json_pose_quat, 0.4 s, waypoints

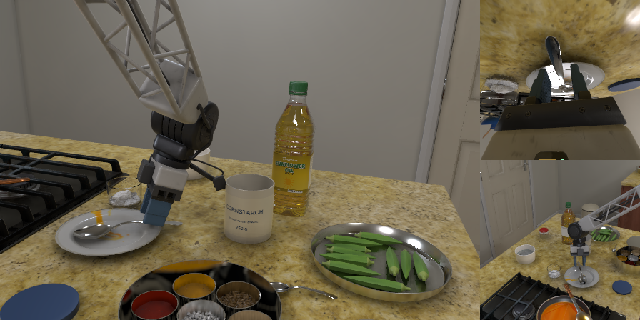R 856 155 39, -19 27 -94, -82 -57 0, 36. Camera 215 -189 376, 92 26 -30, 28 -96 4
{"arm": {"position": [0.856, 0.155, 0.039], "rotation": [0.077, -0.875, 0.455, 0.147], "gripper": 0.036}}

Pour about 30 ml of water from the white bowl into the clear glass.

{"arm": {"position": [0.861, 0.156, 0.068], "rotation": [0.078, -0.875, 0.454, 0.148]}}
